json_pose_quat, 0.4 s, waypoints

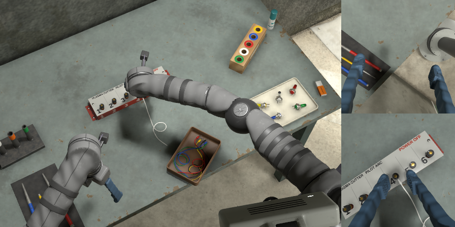R 784 -24 94, 46 -15 -87, -39 -92 -5, 33. L 471 255 189, 2 -3 -100, -84 -55 0, 124. Camera -113 305 1624, 43 -21 -88, -45 -89 0
{"right": {"position": [0.784, -0.024, 0.094], "rotation": [0.027, 0.947, -0.199, 0.250], "gripper": 0.033}, "left": {"position": [0.471, 0.255, 0.189], "rotation": [0.006, 0.879, -0.477, 0.015], "gripper": 0.124}}

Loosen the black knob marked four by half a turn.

{"right": {"position": [0.804, -0.020, 0.061], "rotation": [0.045, 0.941, -0.144, 0.304]}, "left": {"position": [0.472, 0.255, 0.189], "rotation": [0.007, 0.879, -0.477, 0.016]}}
